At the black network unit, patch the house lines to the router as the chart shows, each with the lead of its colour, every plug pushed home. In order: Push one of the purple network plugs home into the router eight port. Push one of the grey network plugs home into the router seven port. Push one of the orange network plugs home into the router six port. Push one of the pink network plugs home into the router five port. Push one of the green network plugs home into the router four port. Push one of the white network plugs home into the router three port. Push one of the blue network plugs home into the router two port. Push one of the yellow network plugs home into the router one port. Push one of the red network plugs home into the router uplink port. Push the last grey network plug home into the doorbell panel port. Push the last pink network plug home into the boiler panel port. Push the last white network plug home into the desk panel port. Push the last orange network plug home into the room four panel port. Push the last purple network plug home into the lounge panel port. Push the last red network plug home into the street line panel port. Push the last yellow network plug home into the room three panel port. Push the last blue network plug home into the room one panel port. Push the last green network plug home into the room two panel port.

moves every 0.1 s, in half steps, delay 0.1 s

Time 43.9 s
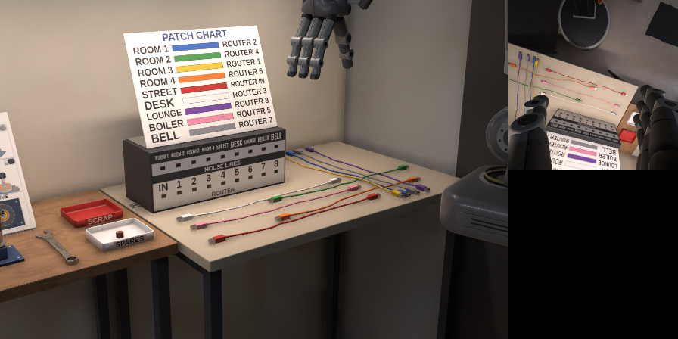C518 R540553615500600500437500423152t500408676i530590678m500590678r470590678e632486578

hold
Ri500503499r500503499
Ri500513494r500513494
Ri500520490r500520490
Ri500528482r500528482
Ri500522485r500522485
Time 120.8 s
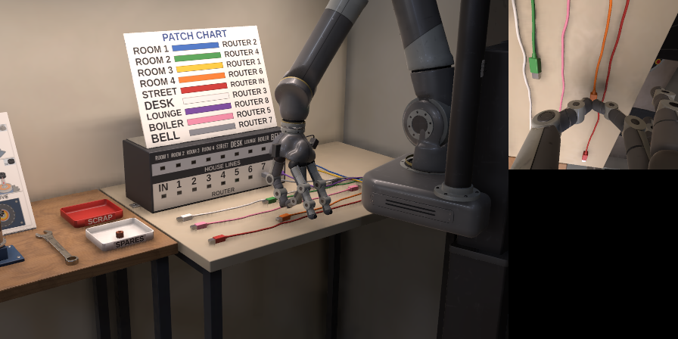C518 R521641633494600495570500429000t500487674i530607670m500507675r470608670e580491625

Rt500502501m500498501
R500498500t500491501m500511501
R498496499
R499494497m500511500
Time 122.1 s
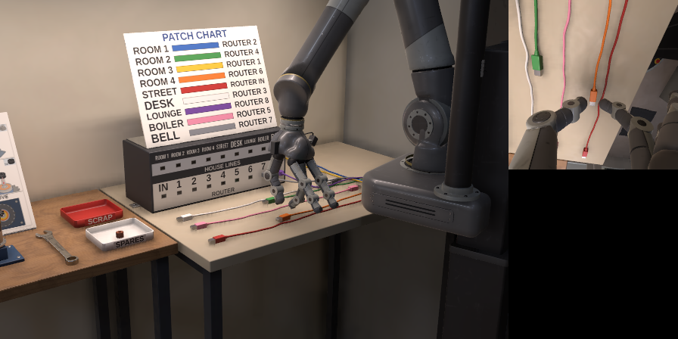C518 R520639633494600495570500429020t500477676i530624657m500521678r470624657e581490623

R507502504500494500500t500501500m500499500
R513506511500490500500t500505498i500498502m500494498r500498502
R518514515500490500500t500504500i500501500m500497500r500501500
R520522515501490498500t500503499i500499500m500496499r500500501
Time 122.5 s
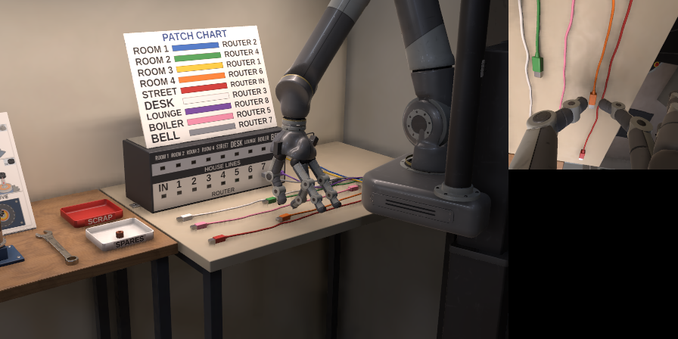C518 R522640634494600494574500432016t500479675i530624658m500518677r470624658e581490624

R513526511501492498500t500506498i500497503m500492497r500496503
R505526504500498500500t500501500i500500499m500499500r500500499
R502516501t500504499i500501499m500494499r500498502
Rt500499501i500504497m500502502r500503498
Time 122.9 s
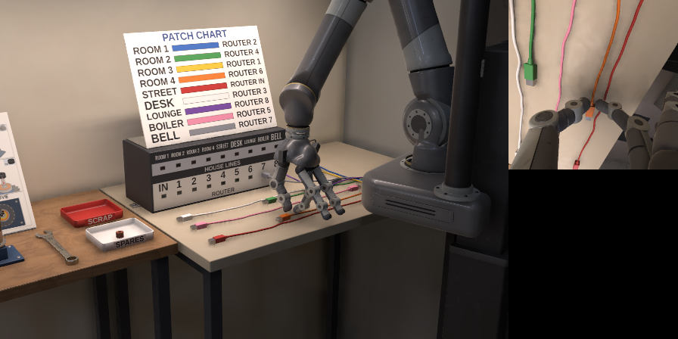C518 R524646636495600494576500435008t500483675i530621660m500514676r470622659e578492629

R500500500500500500500t500504499i500498502m500494498r500497503
Rt500498501i500501499m500504502r500502498
hold
R500504500i500505496r500503497e501502511
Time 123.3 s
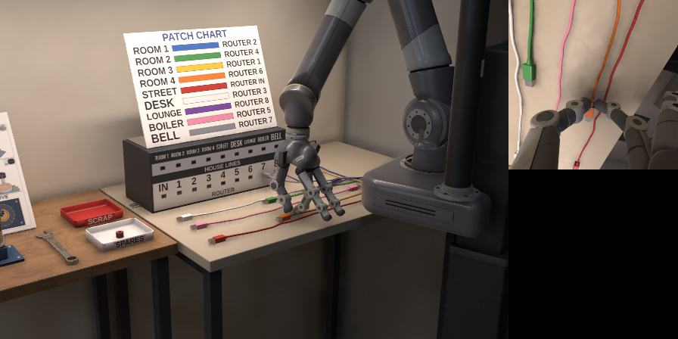C518 R524646636495600494576500435005t500484675i530621661m500513677r470622659e578492629

R500508500e496506518
R502512501e495506515
R500510500i500501499e494506513
R500500500
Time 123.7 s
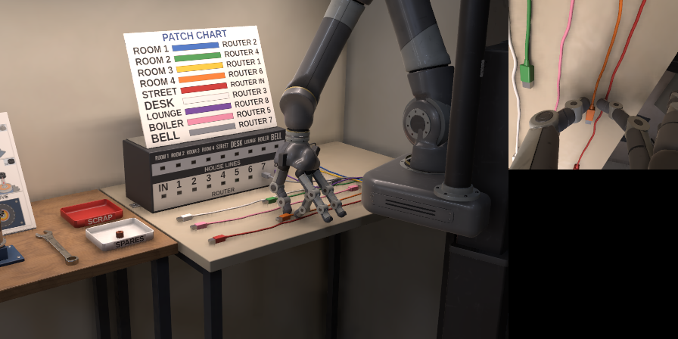C518 R524647636495600494576500435011t500482675i530625657m500516678r470624657e577493632

Rt500499501
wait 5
R501500498t500498501
Rt500494500m500504500
R494500492t500493500m500505500
